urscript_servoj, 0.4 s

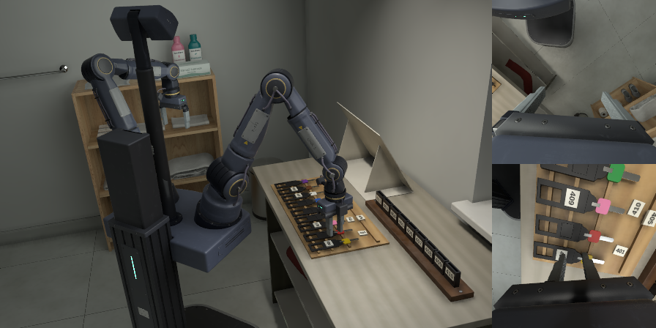R joints 20 19 -52 116 13 34 41, 199 -514 61, 0 0 -100, 88 -48 0, 31. L joints -2 0 2 107 -21 75 10, 357 266 272, 0 0 -100, 0 100 0, 110. Torso joints 505. Base. Camera -1050 -1055 955, 74 52 -43, 54 -84 -8
servoj([0.3446, 0.3247, -0.9069, 2.0327, 0.2238, 0.5864, 0.7160]) # right
rq_move(184) # right
servoj([-0.0265, -0.0042, 0.0436, 1.8716, -0.3603, 1.3175, 0.1693]) # left
rq_move(0) # left
set_torso([0.505])
set_base([0.000, 0.000, 0.0000])

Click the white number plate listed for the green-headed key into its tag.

servoj([0.5139, 0.4136, -0.6466, 1.7979, 0.1345, 0.6976, 0.1282]) # right
set_base([0.000, 0.000, 0.0001])
